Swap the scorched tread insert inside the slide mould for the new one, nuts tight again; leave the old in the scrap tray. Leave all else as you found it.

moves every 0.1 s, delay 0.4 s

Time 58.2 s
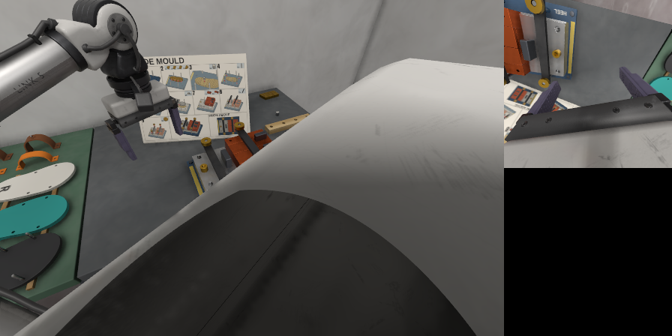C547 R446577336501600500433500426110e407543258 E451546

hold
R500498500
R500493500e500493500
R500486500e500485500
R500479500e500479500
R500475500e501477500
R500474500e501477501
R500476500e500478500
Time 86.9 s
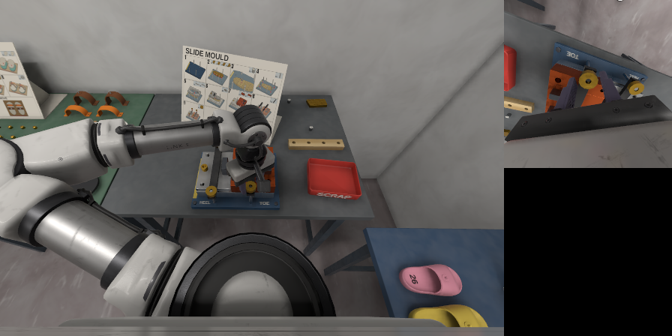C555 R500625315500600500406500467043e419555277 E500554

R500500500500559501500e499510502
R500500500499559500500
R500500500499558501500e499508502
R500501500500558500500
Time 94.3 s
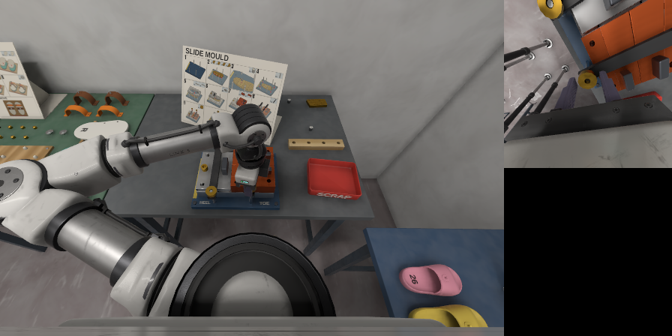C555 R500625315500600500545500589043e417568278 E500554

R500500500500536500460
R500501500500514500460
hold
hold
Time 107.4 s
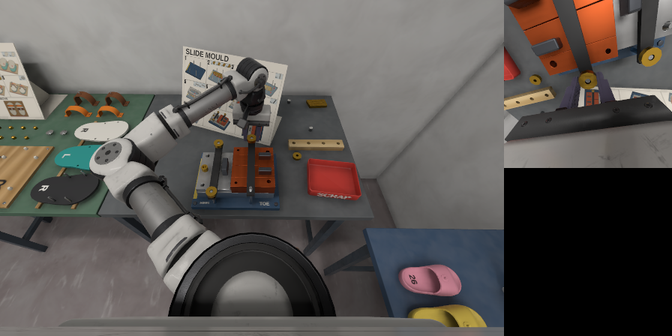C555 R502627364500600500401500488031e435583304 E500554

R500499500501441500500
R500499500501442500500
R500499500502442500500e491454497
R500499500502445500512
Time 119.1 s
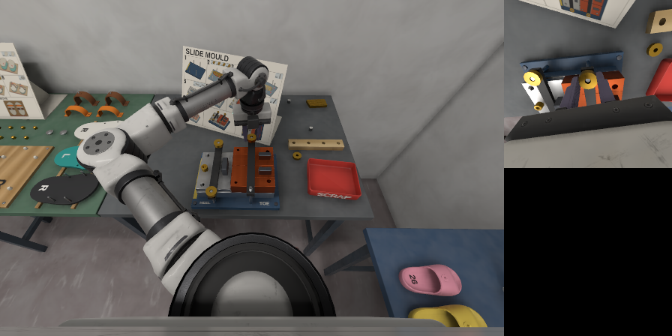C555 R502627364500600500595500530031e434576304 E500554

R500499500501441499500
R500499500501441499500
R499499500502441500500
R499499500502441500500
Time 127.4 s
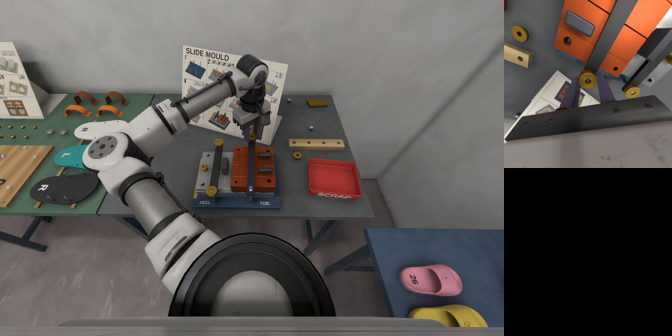C555 R502625365500600500435500424031e435578304 E500554

R500499500501465500500
R500499500501486500500
hold
hold
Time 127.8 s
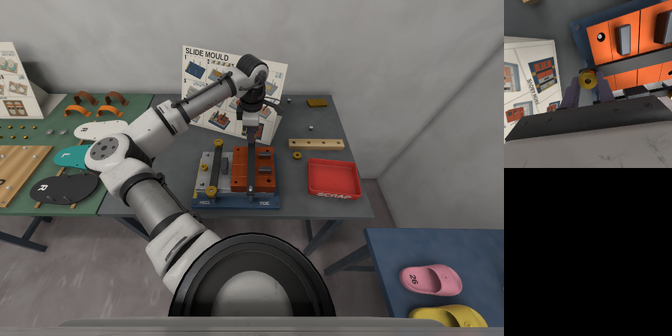C555 R502625364500600499513499401031e435580304 E500554

hold
R500501500500504500500
R500500500500524500500
R500500500500546500500
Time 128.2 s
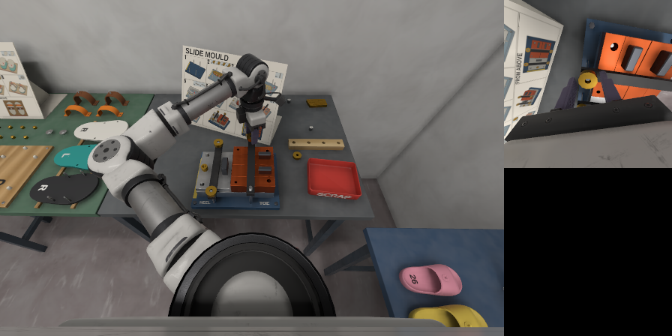C555 R502625364500600500534500406043e435581304 E500554

R500500500500558500500
R500501500499561501500
R500500500499561501500
R500500500499561501500
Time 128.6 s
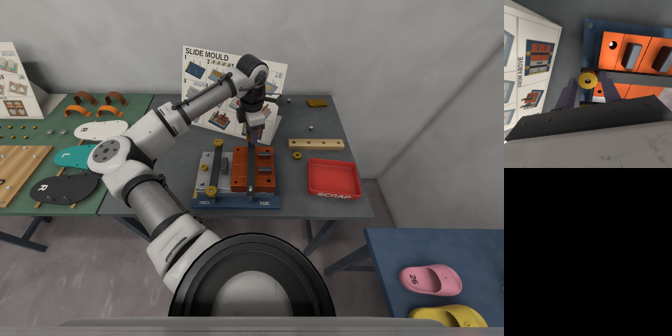C555 R502625364500600500512500401043e435581304 E500554

R500500500500561500500
R500500500500561500500
R500500500500560500500
R500500500499560501500
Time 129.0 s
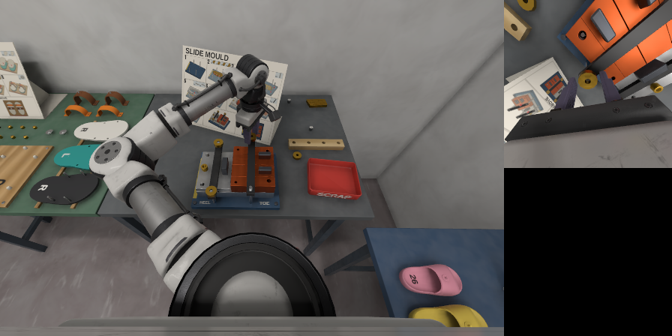C555 R502625364500600500432500426043e435582304 E500554

R500500500499561501500
R500500500500561501500
R500500500500561500500
R500500500500561500500
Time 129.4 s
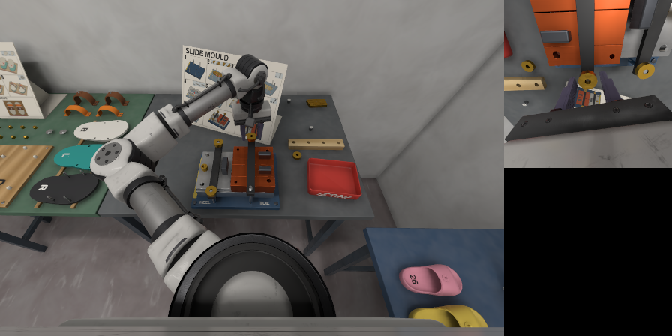C555 R502625364500600500400500504043e435583304 E500554

R500500500499561501500
R500501500500560501500
R500501500500560500500
R500500500499557500460
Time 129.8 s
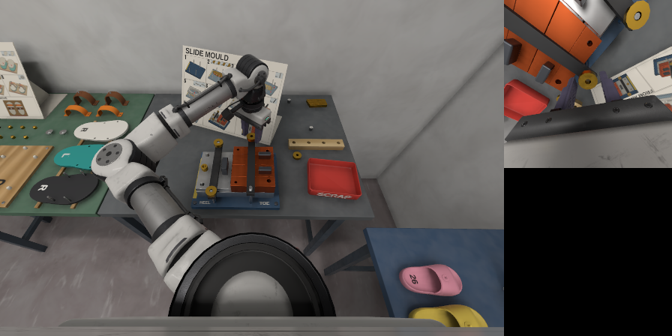C555 R502625364500600500439500580043e435583304 E500554

R500500500500537501460
R501500500500515500460
R500500500500502500500
R500500500500500500460
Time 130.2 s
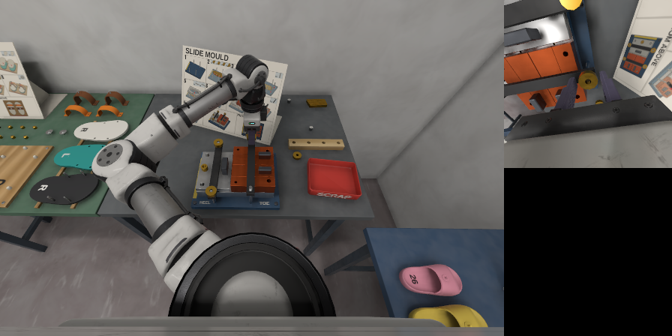C555 R502625364500600500521500598043e435584304 E500554

hold
hold
hold
R500500500500476500500e497483499
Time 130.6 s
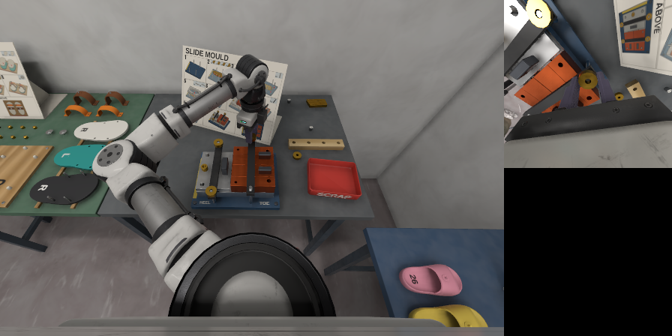C555 R502625364500600500543500590031e435584304 E500554

R500500500500452500500
R500499500500441500500e499492500
R500499500501440500500
R500499500501440500500
R500499500501440499500e500503499
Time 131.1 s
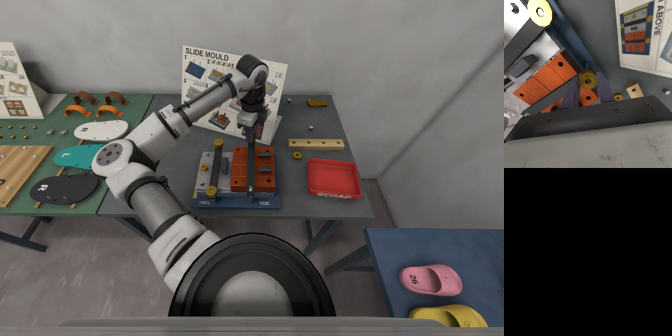C555 R502625364500600500522500598031e435579304 E500554

R500499500501440500500
R500498500501440500500e499499499
R500498500501440500500
R500498500501441500500e499502499
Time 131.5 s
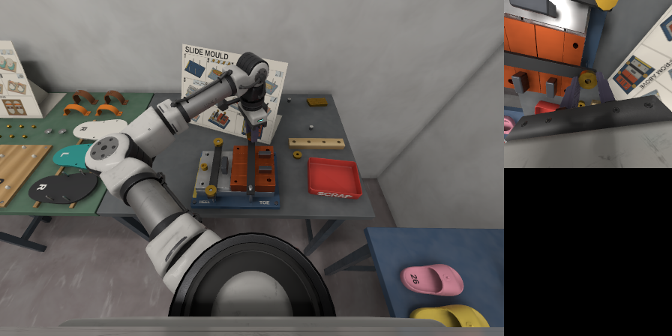C555 R502624364500600499441500581031e435580304 E500554

R500498500501441500500e498492499
R500497500501440500500e497484498
R500497500501440500500e498487499
R500497500502440500500
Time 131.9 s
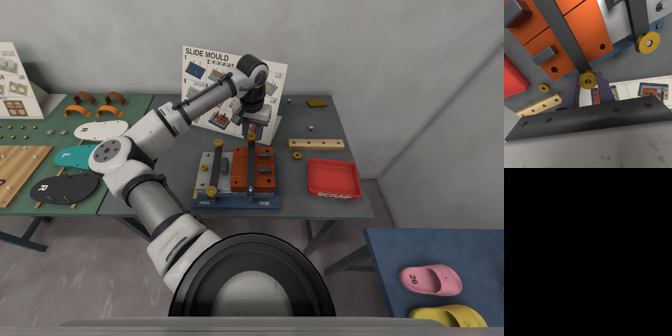C555 R502625364500600499400500508031e435582304 E500554

R500497500501440500500e499499499
R500497500501440500500
R500496500501440500500e499498499
R500497500501444500500e500499500
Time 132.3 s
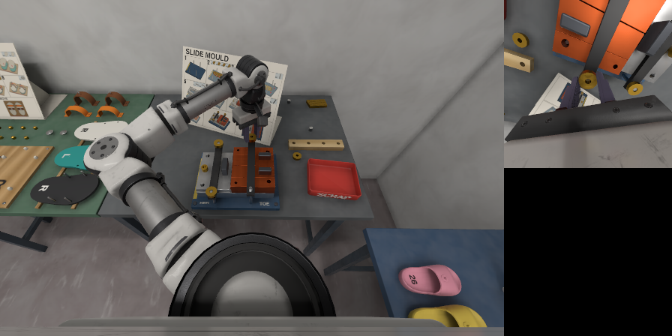C555 R502625364500600499429499430031e435577304 E500554

R500499500501464500500
hold
R500500500500498500500
R500500500
